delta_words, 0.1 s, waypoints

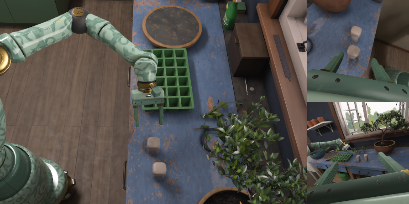R -396 771 182, 91 7 41, 41 2 -91, 110. L 27 960 496, 8 74 -67, -99 -2 -14, 76. Camera 1995, 4 85 52, 100 -4 0

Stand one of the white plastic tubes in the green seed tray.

R left 1 up 1 tipaway 0 L right 18 down 10 near 4 tipnear 1 cw 4 tipright 1
